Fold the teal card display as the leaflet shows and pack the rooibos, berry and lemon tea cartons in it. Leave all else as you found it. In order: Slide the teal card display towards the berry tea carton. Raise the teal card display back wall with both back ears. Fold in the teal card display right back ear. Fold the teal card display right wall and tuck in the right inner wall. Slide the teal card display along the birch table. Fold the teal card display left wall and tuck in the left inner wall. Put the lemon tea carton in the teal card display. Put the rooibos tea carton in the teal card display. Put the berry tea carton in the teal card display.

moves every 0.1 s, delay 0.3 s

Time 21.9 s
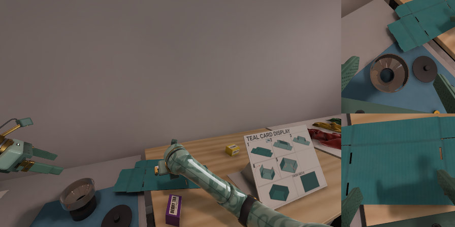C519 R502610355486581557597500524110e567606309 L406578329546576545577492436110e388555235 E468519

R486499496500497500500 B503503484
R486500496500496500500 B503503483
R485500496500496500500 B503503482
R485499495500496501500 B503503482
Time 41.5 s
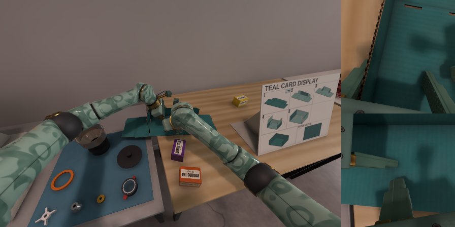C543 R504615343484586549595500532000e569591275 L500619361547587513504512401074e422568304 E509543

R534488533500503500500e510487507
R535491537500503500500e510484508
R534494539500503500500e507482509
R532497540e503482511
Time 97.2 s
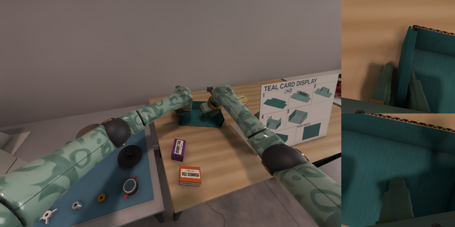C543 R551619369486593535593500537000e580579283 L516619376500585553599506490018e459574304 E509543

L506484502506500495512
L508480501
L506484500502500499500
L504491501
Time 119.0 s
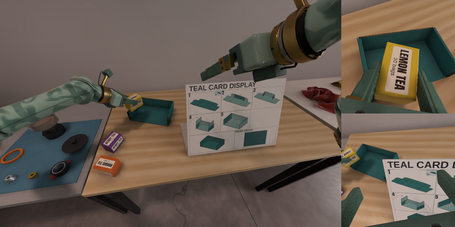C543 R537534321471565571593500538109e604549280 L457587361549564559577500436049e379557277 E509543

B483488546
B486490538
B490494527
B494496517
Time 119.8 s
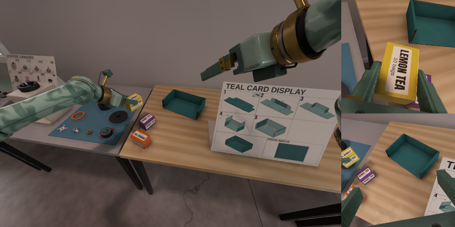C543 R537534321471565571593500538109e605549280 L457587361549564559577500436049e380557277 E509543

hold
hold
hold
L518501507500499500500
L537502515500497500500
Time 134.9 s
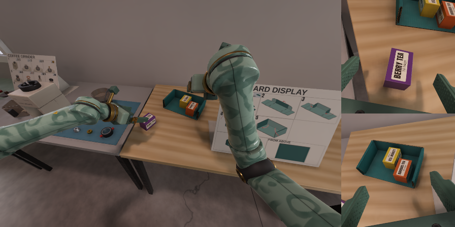C543 R533559343502564577600500497091e565584280 L465596346548564560578500438110e379564273 E509543

R500498499e539454504
R501493495500497501507e533457500
R504479483500491501500e529467495
R505466472499484500511
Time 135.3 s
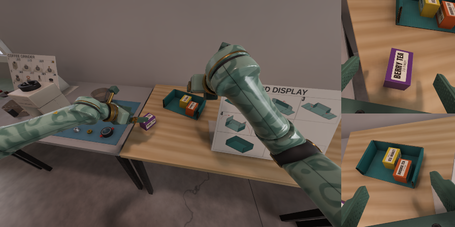C543 R533559343503564577600499497091e586569284 L465596346548564560578500438110e379564273 E509543

R506461468499481500500
R505461467499481501506
R505461467500482500500
R505464471500484500500e515483492
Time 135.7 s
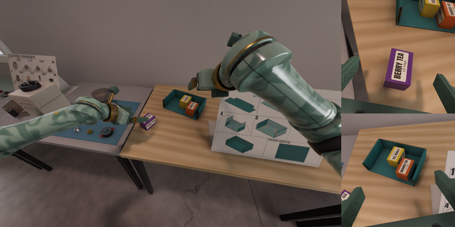C543 R534552336493564577600500510103e599554283 L465597346548564560578500438110e379564273 E509543

R502479483500491500500
hold
R499499500500499500500
hold
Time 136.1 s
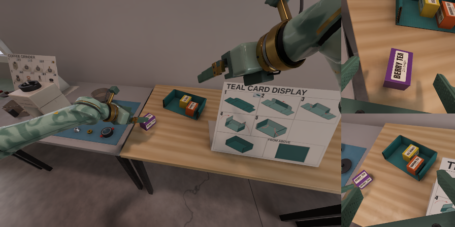C543 R537536323473564572594500535109e607546279 L465597346548564560578500438110e379564273 E509543

hold
R500499499
L500500500500500500487
L506510503
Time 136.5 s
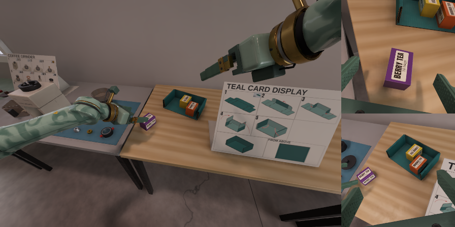C543 R537534322471564571593500538109e608545278 L465596346548564560578500438110e379564273 E509543

L515523508500500500482
L517528511
L514526511500500500481
L509522507
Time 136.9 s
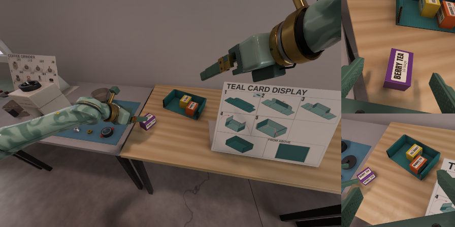C543 R537534322471564571593500538109e608545278 L466598347548564560578500438097e380566274 E509543

L505519504
L501512502
L500504500
hold
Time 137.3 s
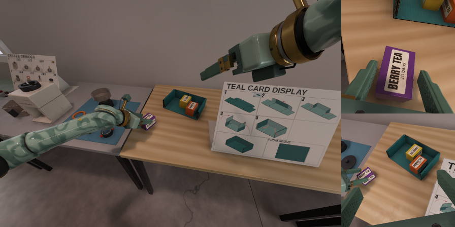C543 R537534321471564571593500538109e608545278 L472609351548565559578499437060e386574277 E509543

hold
L500499500500500500496
hold
L500500499501500500496
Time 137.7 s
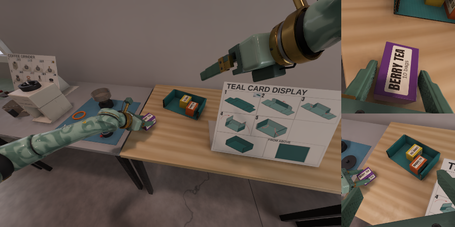C543 R537534321471564571593500538109e608545278 L473613352548564559578500437060e387575277 E509543

L500500499
L500499500500500500496
hold
L500499500500500500496
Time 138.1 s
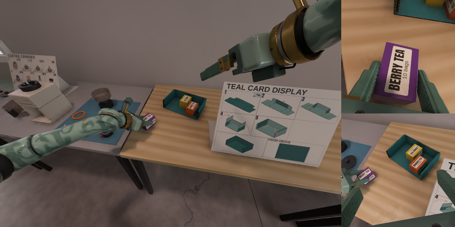C543 R537534321471564571593500538109e608545278 L473613352548564560578500437052e387575277 E509543

hold
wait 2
L500481499
L500462499
L503458501
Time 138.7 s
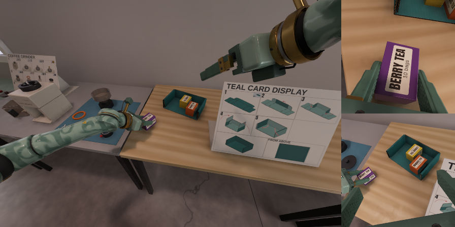C543 R537534321471564571593500538109e608545278 L473613352548564560578500437049e387575277 E509543

L507463505
L514472513500499500500
L521482521500497500500
L528490529500496500500
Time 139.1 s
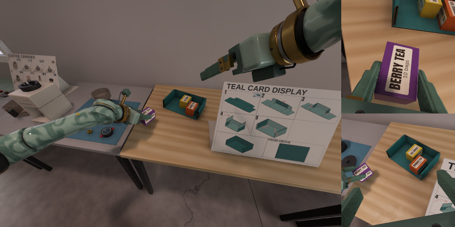C543 R537534322471564571593500538109e608545278 L473601352548564560578500438049e387570280 E509543

L534495534500495500500
L536498536501495500500
L536499537501494500500
L536499537501494499500
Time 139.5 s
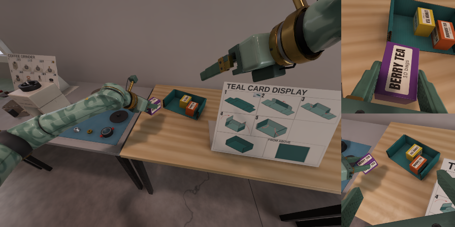C543 R537534321471564571593500538109e608545278 L482592361546565561580500440049e397570290 E509543

L534499533501495499500
L520499519
L506499505
hold
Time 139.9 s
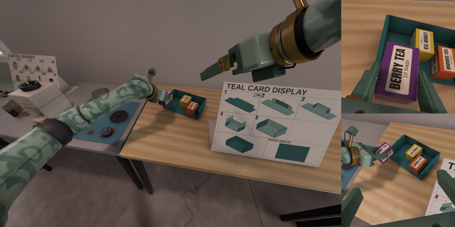C543 R537534321471564571593500538109e608545278 L498592378541565565585500447049e418570302 E509543

L500500500500500500500
L500500500
L501502500
L503512501500499500500
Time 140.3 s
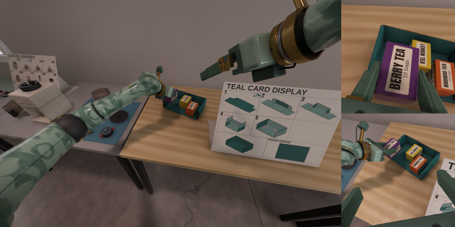C543 R537534321471564571593500538109e608545278 L504592383540564566586500449049e425570304 E509543

L507524502
L508528505
L506527507
L505524507
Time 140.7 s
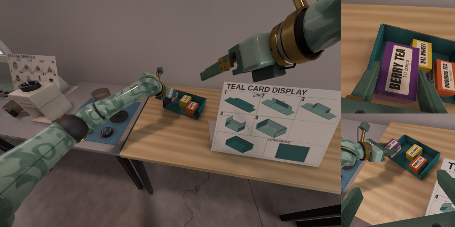C543 R537534321471564571593500538109e608545278 L504593383539564566586500449049e426571304 E509543

L504521507
L504516507
L504511507
L504508505
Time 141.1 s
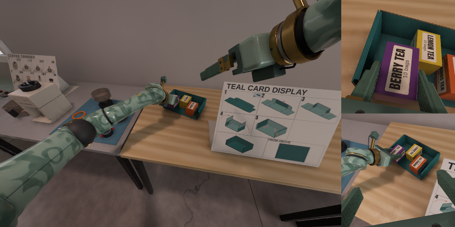C543 R537534321471564571593500538109e608545278 L507605386539564566586500449049e431575303 E509543

L502505504500500500510
L501502502
L500501500
hold
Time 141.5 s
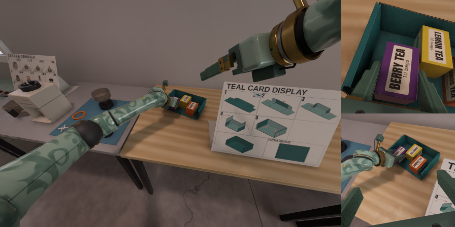C543 R537534321471564571593500538109e608545278 L509612389539564566586500449049e435576303 E509543

hold
hold
hold
L494485489
L488469480500500500505
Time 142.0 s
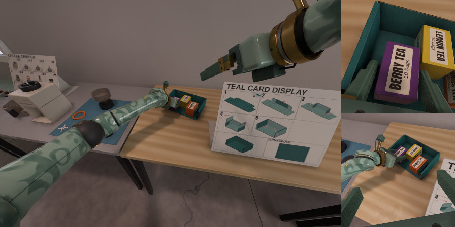C543 R537534321471564571593500538109e608545278 L510613390539564566586500449059e436576303 E509543

L487461478
L489458479500500500522e480492500
L489457479
L487457476500500500527
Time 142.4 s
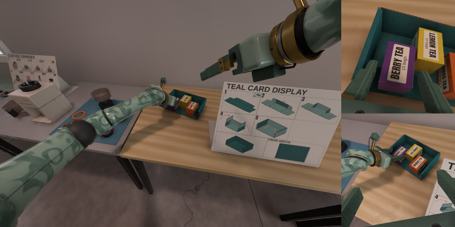C543 R537534321471564571593500538109e608545278 L507607385539564566586500449061e430575303 E509543

L484458472
L484463471
L490478481
L497492493
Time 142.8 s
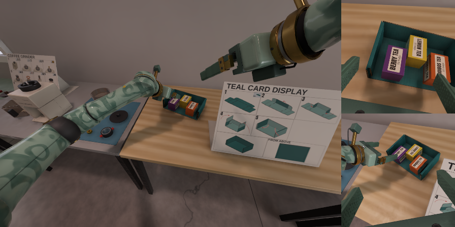C543 R537534321471564571593500538109e608545278 L501586374539564567586500450110e421570303 E509543

hold
hold
hold
hold
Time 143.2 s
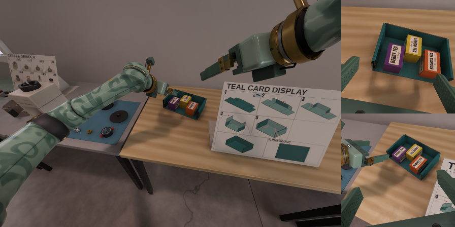C543 R537534321471564571593500538109e608545278 L497578368539564566586500450110e414566302 E509543

hold
L500499499
hold
hold
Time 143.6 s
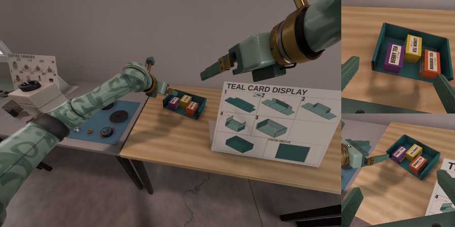C543 R537534321471564571593500538109e608545278 L497578368539564566586500450110e414566302 E509543

hold
hold
hold
hold
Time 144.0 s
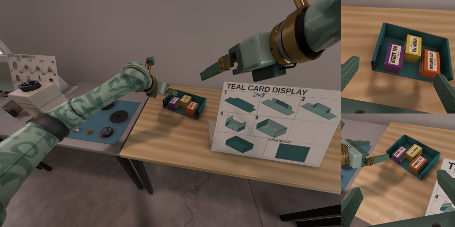C543 R537534321471564571593500538109e608545278 L497578368539564566586500450110e414566302 E509543

done
